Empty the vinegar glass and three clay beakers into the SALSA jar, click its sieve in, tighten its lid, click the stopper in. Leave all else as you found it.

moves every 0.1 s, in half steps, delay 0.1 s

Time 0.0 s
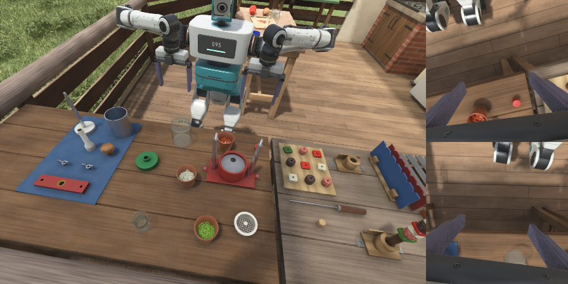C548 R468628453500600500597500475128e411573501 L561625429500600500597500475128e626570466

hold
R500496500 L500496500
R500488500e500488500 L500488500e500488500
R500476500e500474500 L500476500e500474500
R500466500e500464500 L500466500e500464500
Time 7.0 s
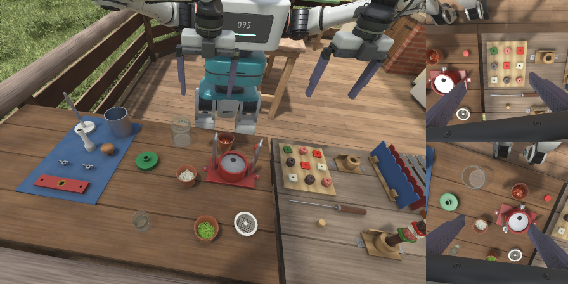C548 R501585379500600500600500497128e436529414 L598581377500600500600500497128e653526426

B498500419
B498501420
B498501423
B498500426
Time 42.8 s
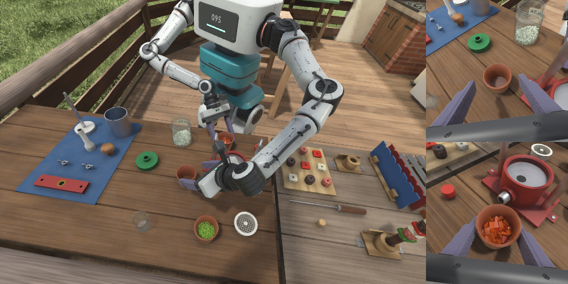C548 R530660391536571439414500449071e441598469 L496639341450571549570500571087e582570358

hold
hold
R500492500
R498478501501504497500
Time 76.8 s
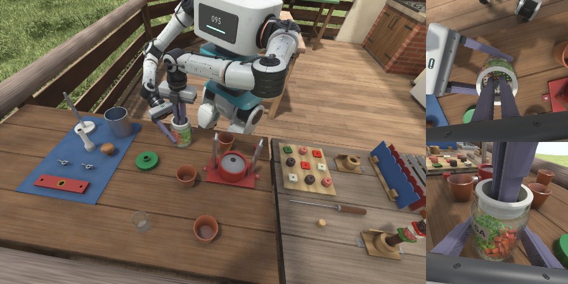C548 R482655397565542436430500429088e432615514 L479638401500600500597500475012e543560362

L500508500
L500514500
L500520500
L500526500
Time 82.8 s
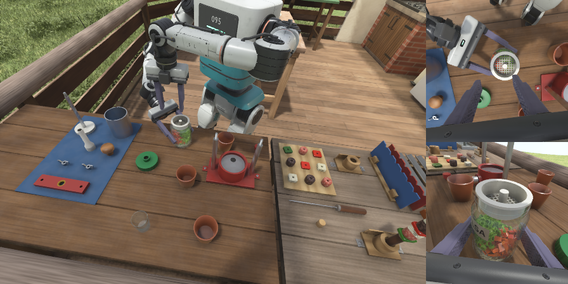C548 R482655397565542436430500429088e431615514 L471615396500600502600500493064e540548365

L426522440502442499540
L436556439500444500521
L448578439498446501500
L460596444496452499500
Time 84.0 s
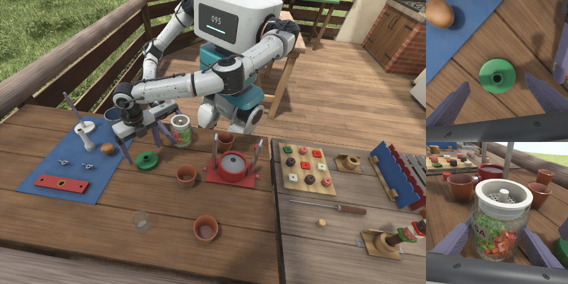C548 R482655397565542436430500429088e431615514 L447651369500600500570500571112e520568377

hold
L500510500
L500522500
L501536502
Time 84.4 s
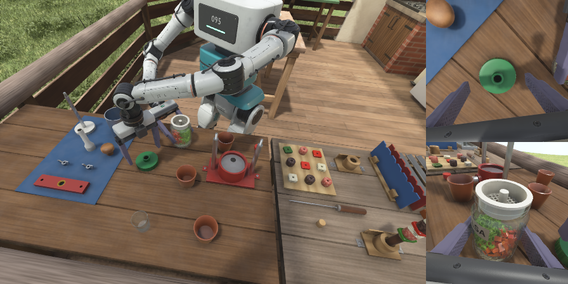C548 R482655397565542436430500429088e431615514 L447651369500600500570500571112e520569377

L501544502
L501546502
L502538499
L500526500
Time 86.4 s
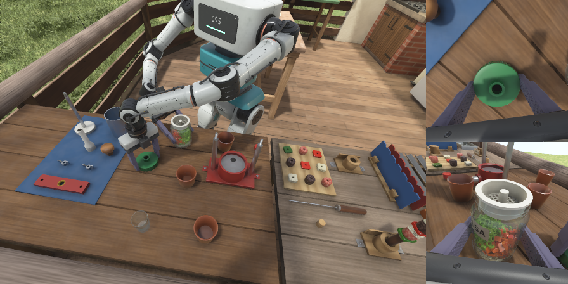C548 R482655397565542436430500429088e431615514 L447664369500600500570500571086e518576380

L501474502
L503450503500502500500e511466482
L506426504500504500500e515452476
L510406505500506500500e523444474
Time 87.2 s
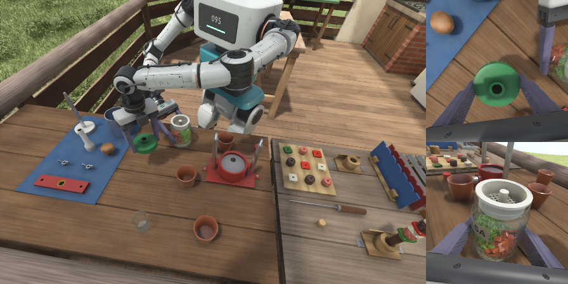C548 R482655397565542436430500429088e431615514 L451634372499600500576501565086e527557371

L562458549501510497500
L579482560500510500500e561476467
L588498568502510499500
L588508568503510497500
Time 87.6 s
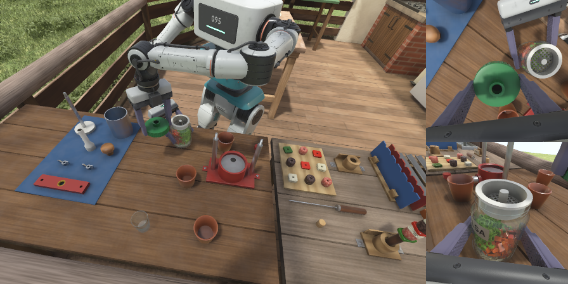C548 R482655397565542436430500429088e431615514 L463626382499600499580501560086e537553365

L577512561501510497500
L557516546501506497500
L537516528501504497500
L517510513
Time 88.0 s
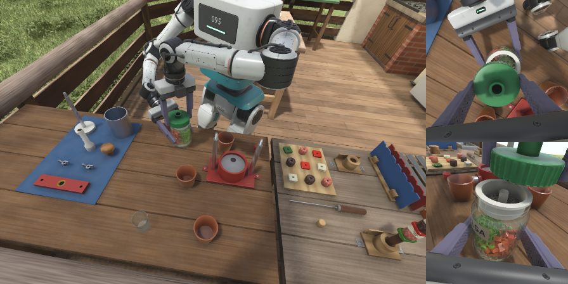C548 R482655397565542436430500429088e431616514 L480628395499600499584501554086e547553361

hold
hold
hold
L495502510
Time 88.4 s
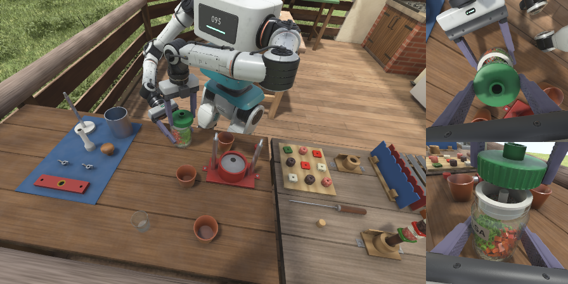C548 R482655397565542436430500429088e431616514 L482629396500600500584500554086e547554361

L487506519
L485514520e481502506
L489520516e485502505
L495524510501500502500
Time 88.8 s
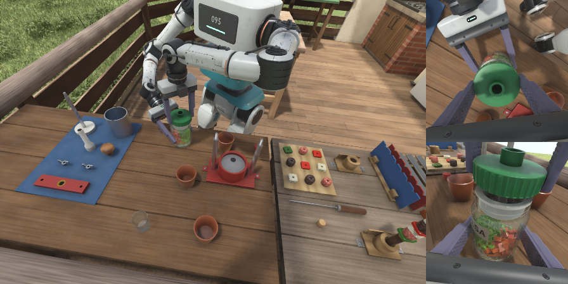C548 R482655397565542436430500429088e431615514 L480630399501600500584500554086e544554362

L499526504
L500520500
L500512500500508500500
L500508500500546500500
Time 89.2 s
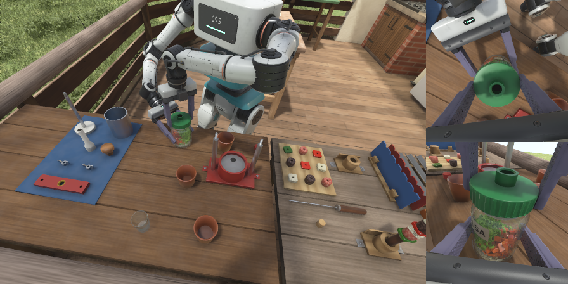C548 R482655398565542436430500429088e431615515 L479636401500600500585500553086e543556363

L500506500500588500500
R500500500500500500500 L500506500500606500500e500500500
L500506500500608500500
L500506500500610500500
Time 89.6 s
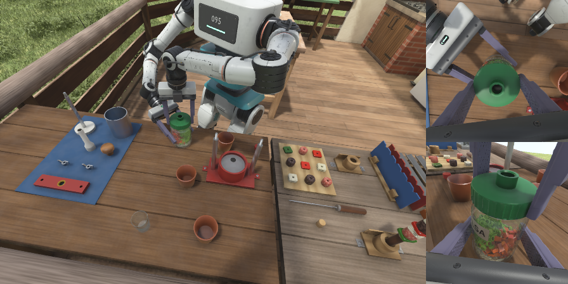C548 R482655398564542436430500429088e431615515 L479636401500600500600500501086e543557362

L500506500500610500500e500504500
L500506500500608500500
L500506500500610500500e500502500
L502506499500610500500
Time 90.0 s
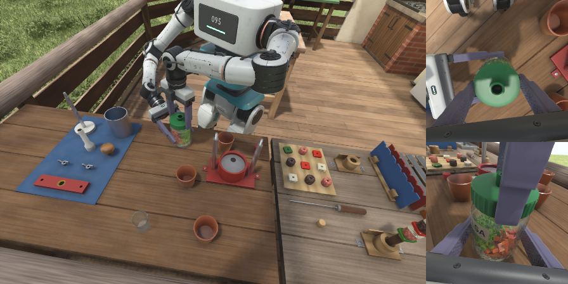C548 R482655398564542436430500429088e431616515 L479636401500600500569500427086e543557363

L502506499500610500500
L502506499500610500500e500500500
L502506499500610500500
L502506499500608500500
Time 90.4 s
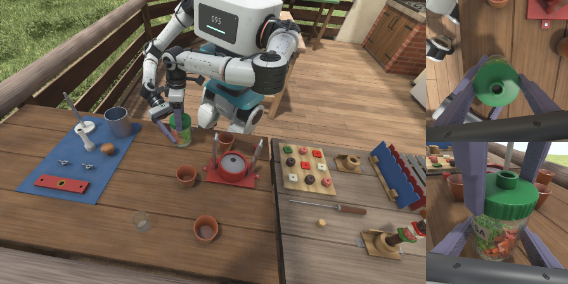C548 R482655398564542436430500429088e432615515 L479636401500600500492500400086e543557362

L502506499500608500500e502500499
L502506499500610500500
L502506499500610500500
L501506497500610500500e500502500
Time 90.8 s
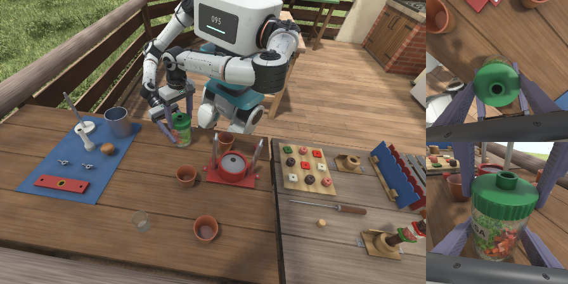C548 R482655398564542436430500429088e431616515 L479636401500600500421500439086e543557362

L501506497500610500500
L501506497500610500500
L499506498500608500500e500500500
L499506498500608500500
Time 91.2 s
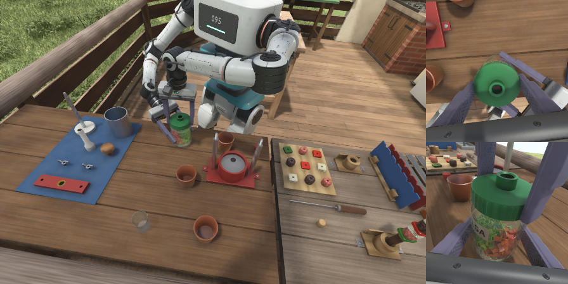C548 R482655398564542436430500429088e432615515 L479636401500600500402500517086e543558362

L499506498500610500500
L499506498500610500500
L500506500500610500500e500498500
L500506500500610500500
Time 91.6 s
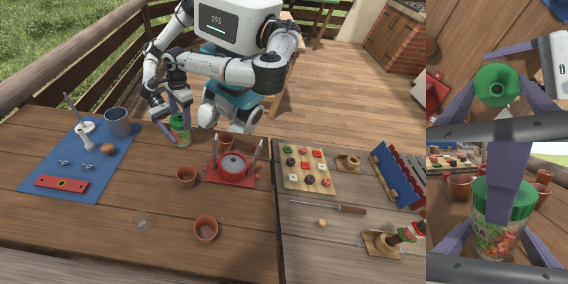C548 R482655398564542436430500429088e431615515 L479636401500600500455500589086e543557362

L500506500500602500500
L500506500500562500500
L500504500500522500500
hold
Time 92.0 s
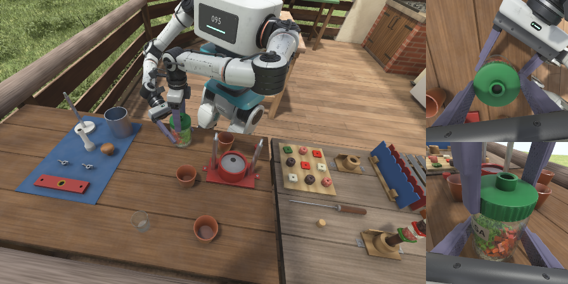C548 R482655398564542436430500429088e431615515 L479637401500600500512500599086e543558362

hold
hold
L500506500500500500516
hold
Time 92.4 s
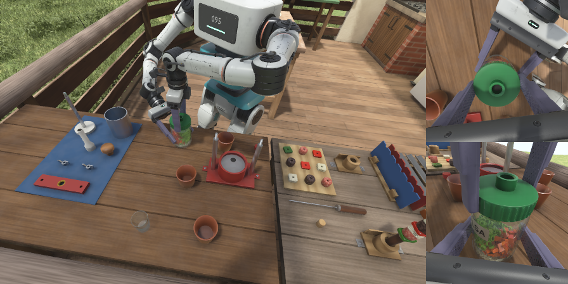C548 R482655398564542436430500429088e431615515 L479637401500600500513500599086e543558362

hold
hold
hold
L500498500
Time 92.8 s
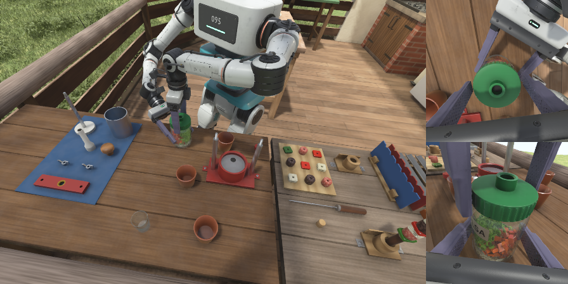C548 R482655398564542436430500429088e431615514 L479637401500600500513500599102e543558362

L500498500500488500500
L500496500500446500500e502490499
L500496500500408500500
L500496500500394500500
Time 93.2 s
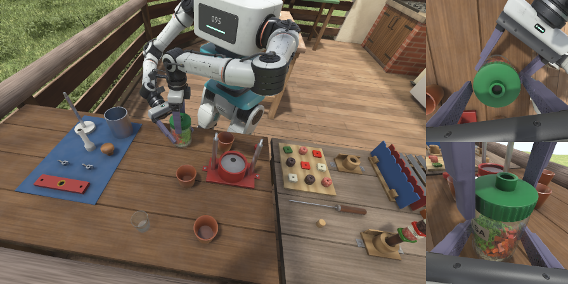C548 R482655398564542436430500429088e431615515 L479637401500600500485500599102e543557362

L500500500500392500500
L500500500500392500500e500498500
L500500500500390500500
L500500500500390500500
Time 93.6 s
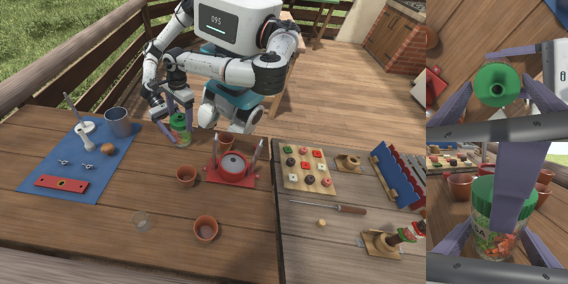C548 R482655398564542436430500429088e431615515 L479637401500600500417500555102e543557362

L500500500500392500500e500500500
L500500500500392500500
L501500502500392500500e500498500
L500500500500392500500
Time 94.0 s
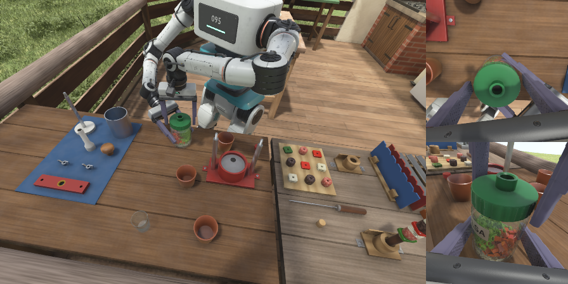C548 R482655398564542436430500429088e431615514 L479637401500600500401500485102e543558362

L500500500500392500500e500498500
L500500500500392500500
L500500500500392500500e500496500
L500500500502392499500
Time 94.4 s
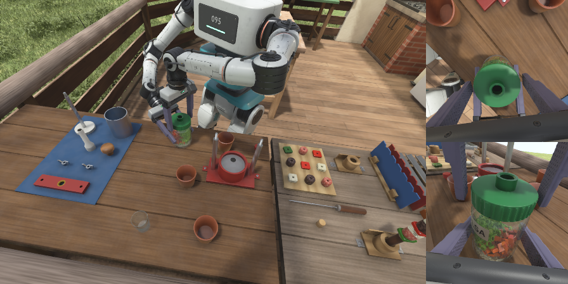C548 R482655398564542436430500429088e431615514 L479637401499600500445499417102e543557362

L500500500502392499500
L502500499500392500500e500496500
L500500500500392500500
L500500500500392500500
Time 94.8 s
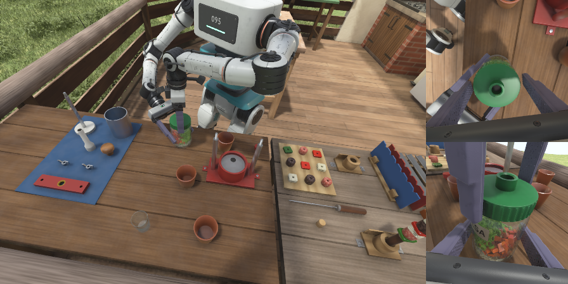C548 R482655398564542436430500429088e431615514 L479637401499600500534500406102e543557362

L500502500502392499500e500500500
L500500500502392499500
L500500500500392500500
L500500500500392500500e500498500
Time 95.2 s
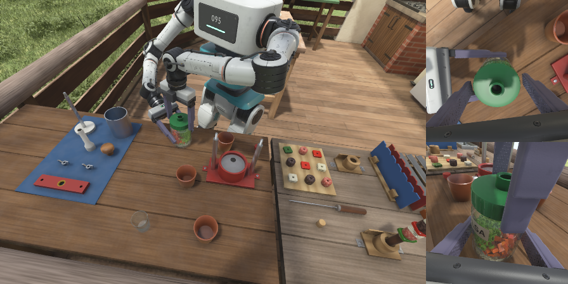C548 R482655398564542436430500429088e431615514 L479637401500600500588500453102e543557362

L500500500500406500469
L500500500500448500500
hold
L500500500500498500500
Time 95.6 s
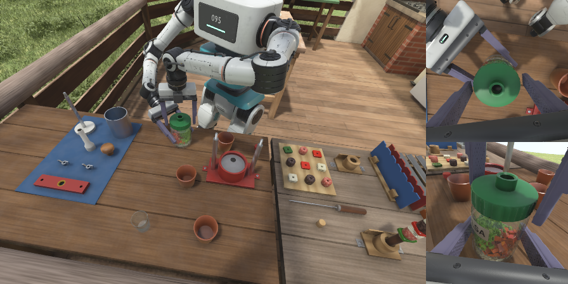C548 R482655398564542436430500429088e432615515 L479637401500600500599500516102e543557362

hold
hold
L500500500500514500500
L500502500500556500500
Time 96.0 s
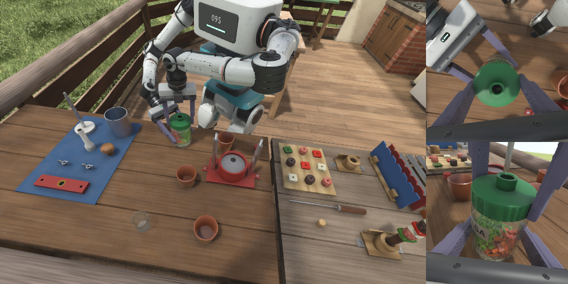C548 R482655398565542436430500429088e432615514 L479637401500600500599500515086e543557362

L500502500500594500500e500500500
L500502500500606500500
L501502502500608500500
L502502499500608500500e502500499
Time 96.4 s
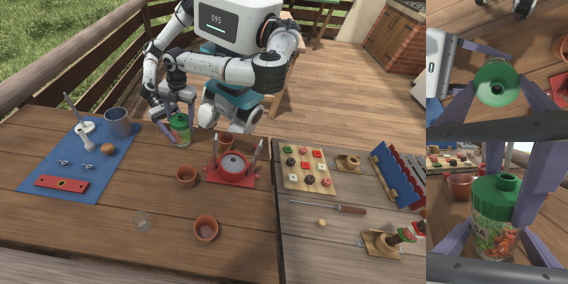C548 R482655398564542436430500429088e432615515 L479637401500600500591500458086e543557362

L502502499500608500500
L502502499500608500500e500500500
L502502499500608500500
L502504499500608500500
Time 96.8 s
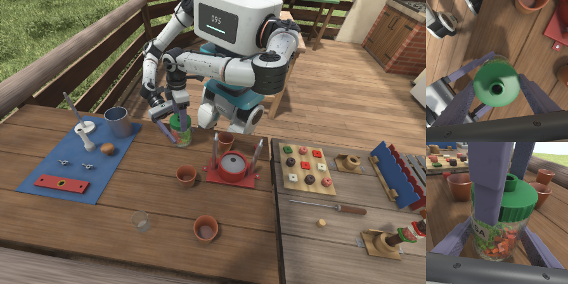C548 R482655398564542436430500429088e431615515 L479637401500600500530500405086e543557362

L502504499500610500500e500500500
L502504499500610500500
L502504499500608500500
L502504499500608500500e502498499
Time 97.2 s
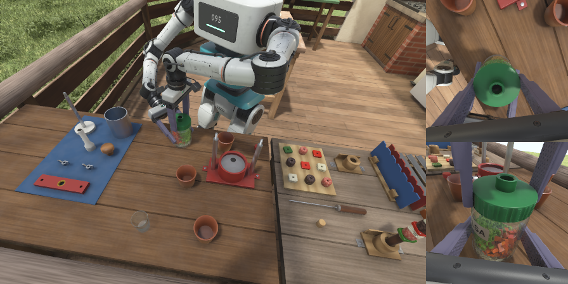C548 R482655398564542436430500429088e432615514 L479637401500600500449500414086e543557362

L502502499500608500500
L501502497500608500500
L501502497500608500500
L501502497500608500500e502500499
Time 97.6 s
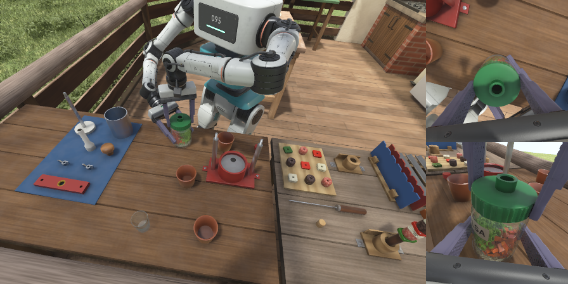C548 R482655398564542436430500429088e432615515 L479637401500600500402500480086e543558363

L499504498500608500500
L499504498500608500500e500498500
L499502498500596500500
L499502498500556500500
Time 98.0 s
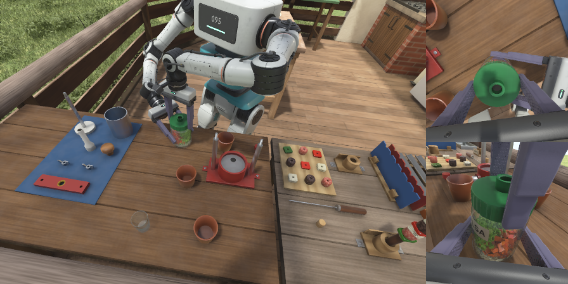C548 R482655397564542436429500430088e431615515 L479637401500600500418500558086e543557363

L501502502500524500500
hold
hold
hold
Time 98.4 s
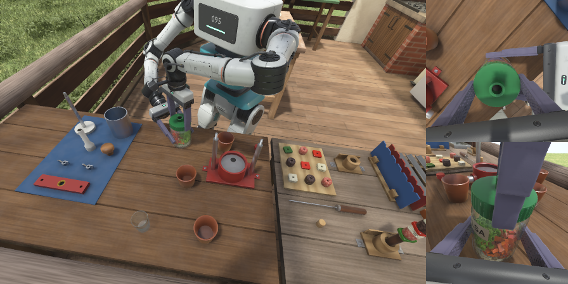C548 R482655397560542433426500433088e431615516 L479637400500600500431500572086e543558363

hold
hold
hold
hold
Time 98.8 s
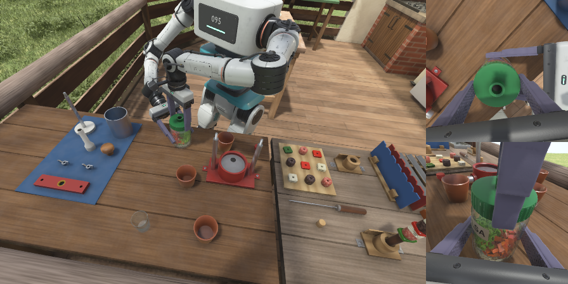C548 R482655397560542433426500433088e431615516 L479637400500600500431500572086e543558363

hold
hold
L503502503500514500520
hold
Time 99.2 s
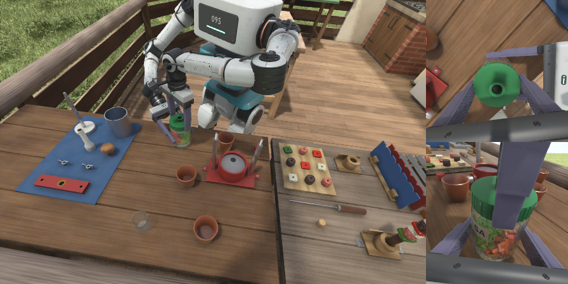C548 R482655397560542432426500433088e431615516 L479637400500600500431500572086e543558363

hold
hold
hold
hold
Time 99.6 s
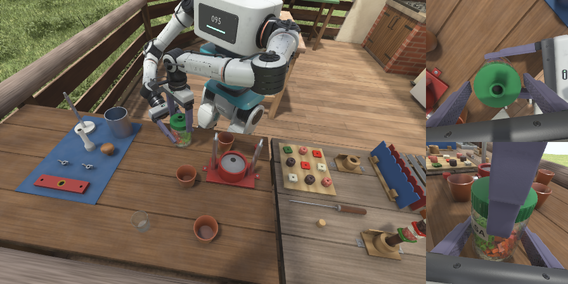C548 R482655398565542436430500429088e431615515 L479638401500600500434500575106e543558363

L497494499
L497484499
R499500498 L500466500
L502444499
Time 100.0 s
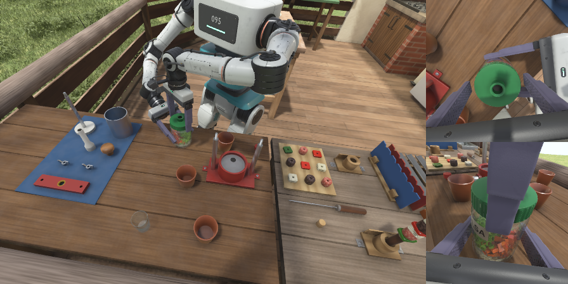C548 R482655398565542436430500429088e431615515 L479636401500600500435500576106e543557363

L513432496504500499460
L529426493508502498460e541464489
L553430487513504496460e560470485
L579440483517504494500e582484481
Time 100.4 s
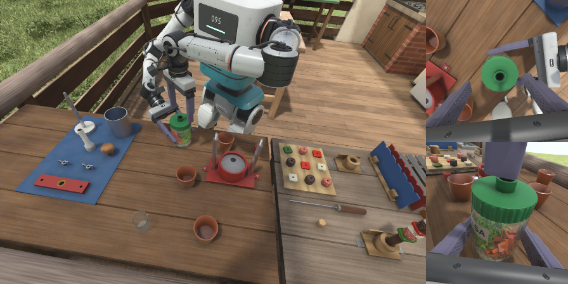C548 R482655398565542436430500429088e431615515 L482622400500600503436498577106e548550361

L596460479518502492500
L607482480516502491472
L612506482513502489500
L613524484511502488500
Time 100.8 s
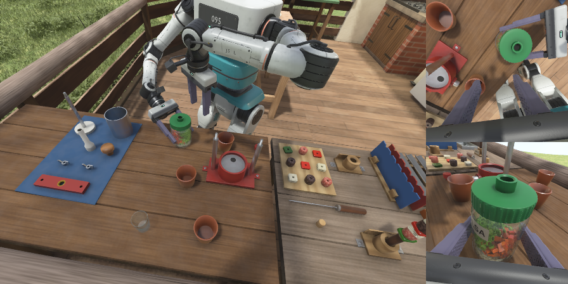C548 R482655398565542436430500429088e431615515 L502612396505599515437491577066e569550358

L611536487509502489500
L610546489506504487500e594522516
L606554490504504488500e587520522
L603558494502504487500
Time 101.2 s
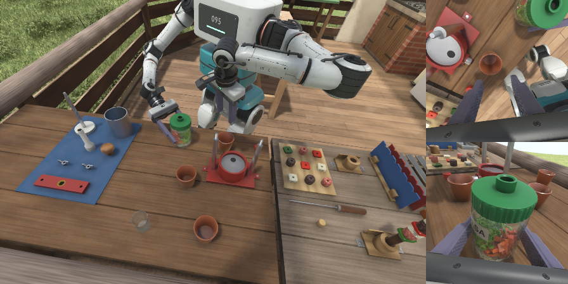C548 R482655398565542436430500429088e431615515 L527620393513597522438491578057e592555360

L600564497502504487500
L594570497500504487500
L588572499500504487500
L580574501500504487500
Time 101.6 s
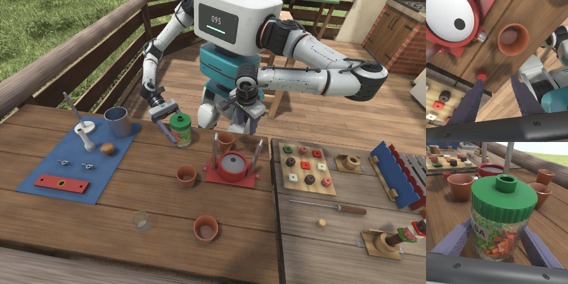C548 R482655398565542436430500429088e431615515 L552636392523595523440495580057e612562368

L565564500499504490500
L546544500498504492500
L525524500
L508508499499500498500
